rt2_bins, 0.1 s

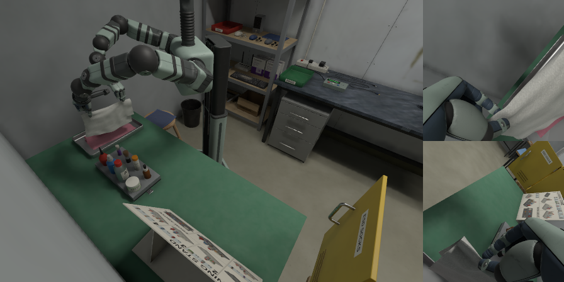R 416 27 223, 0 0 -100, -48 88 0, 0, tips 12 32 103, 14 43 104, 5 38 52, -9 36 47. L 566 106 222, 0 0 -100, -48 88 0, 0, tips 13 -31 103, 14 -43 104, 5 -38 53, -8 -36 47. Base. Camera 356 1017 801, -30 -67 -68, -93 37 4

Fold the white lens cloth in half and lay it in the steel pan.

0 129 128 119 128 128 128 255 128 128 128 128 128 128 128 128 128 128 128 128 129 128 119 128 128 128 255 128 128 128 128 128 128 128 128 128 128 128 128 128 128 128
